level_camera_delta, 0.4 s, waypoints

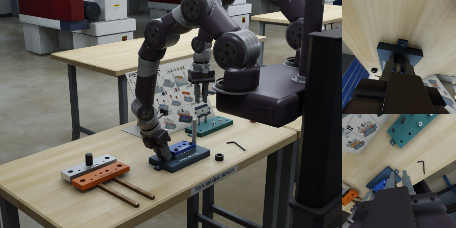R 118 552 1754, 0 100 0, 96 0 27, 20. L -27 691 1527, 31 90 32, -72 0 70, 29. Base. Camera 736, 0 33 94, 100 0 0

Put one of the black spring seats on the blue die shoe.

R519519457481521497532 L495488496500500500513 B500500500
